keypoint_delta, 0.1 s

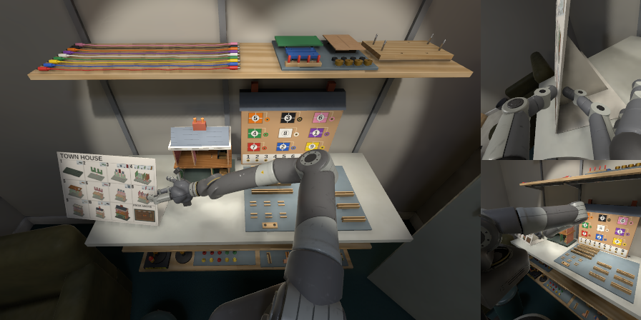R -361 766 572, -96 27 4, 17 48 86, 8, tips 0 -18 176, 30 125 157, 0 13 178, -30 125 157. Base. Camera 889, 0 70 72, 100 0 0

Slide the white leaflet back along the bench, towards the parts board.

R500500500501502505499498496t500499500i500500500m500495500r500500500 B500500500
